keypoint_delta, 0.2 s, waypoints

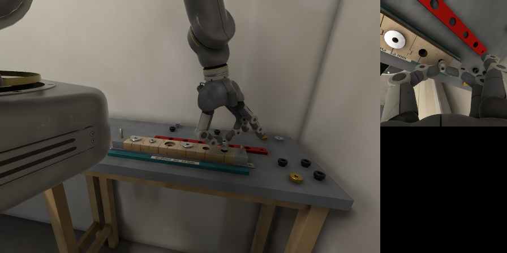R 110 195 447, 25 96 10, 89 -27 38, 12, tips 0 -21 158, 30 95 177, 0 14 160, -30 100 175. Base. Camera 268, 2 33 94, 100 -5 0

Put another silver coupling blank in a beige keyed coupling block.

R499501500512497505492503496t500504498i500501499m500491496r500500500 B500500500
